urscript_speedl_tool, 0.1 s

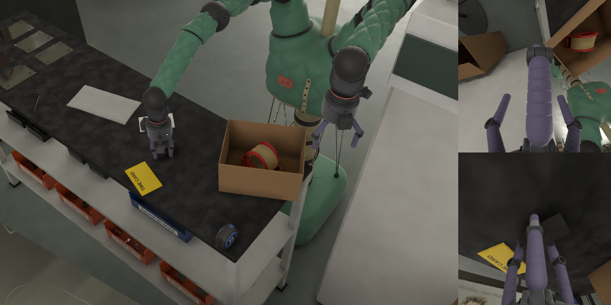R -218 1208 1059, 0 100 0, 76 0 65, 47. L 273 871 810, 0 100 0, -90 0 43, 102. Camera 1223, 1 75 66, 100 -1 0

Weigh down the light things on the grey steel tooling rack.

speedl(in_tool([0.001, 0.000, -0.003, 0.00, 0.00, 0.00]), a=5) # right
rq_move(237) # right
speedl(in_tool([0.000, 0.000, 0.000, 0.00, 0.00, 0.00]), a=5) # left
rq_move(0) # left
